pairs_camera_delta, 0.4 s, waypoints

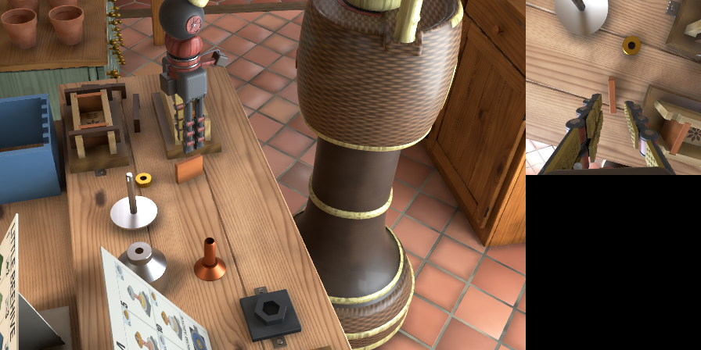R -159 -81 1322, -4 75 66, -59 -55 59, 32. Base. Camera 941, 5 -75 -66

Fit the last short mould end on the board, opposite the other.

position x=-3 y=+49 z=+42 rotation rx=+0.0 ry=-0.4 rz=-0.3 | base forward=+0 left=+0 turn_left=+0.0
